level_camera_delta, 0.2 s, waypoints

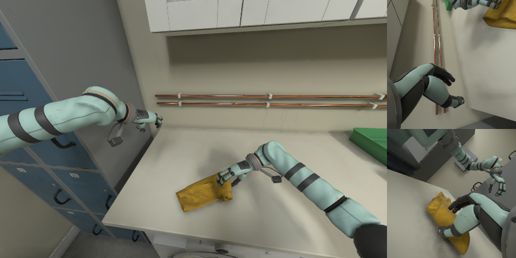R 110 452 301, -46 88 -10, -86 -48 -19, 46, tips 13 11 105, 18 69 106, 3 70 105. L -173 255 413, -21 81 54, -88 8 -46, 39, tips 12 -13 105, 18 -65 105, 3 -65 106. Base. Head 15 24. Camera 480, -2 54 84, 100 4 0

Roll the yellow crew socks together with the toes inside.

R501502500501500494461t503533491i499479496m500490498 L500500500500500500501t500500500i500501500m500500500 B500500500 E500500
